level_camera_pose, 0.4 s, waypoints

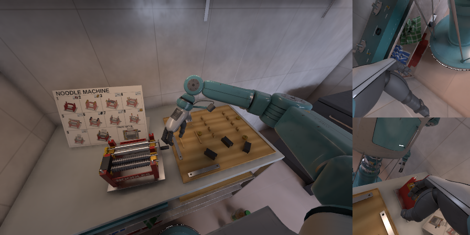R -2 400 293, 1 100 -3, -74 -1 -67, 39, tips 15 20 124, 21 73 125, 4 74 126. L -308 749 -227, -14 89 -44, 6 -43 -90, 96, tips 15 12 123, 21 -106 124, 4 -106 125. Base. Head -17 44. Camera 1359, 0 69 73, 100 0 0
R500600323501600497426499433039t500500500i500500500m500500500 L423687193486589456506457410096t500500500i500500500m500500500 B500500500 E500500

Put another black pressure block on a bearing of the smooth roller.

R539615325500600500436500423039
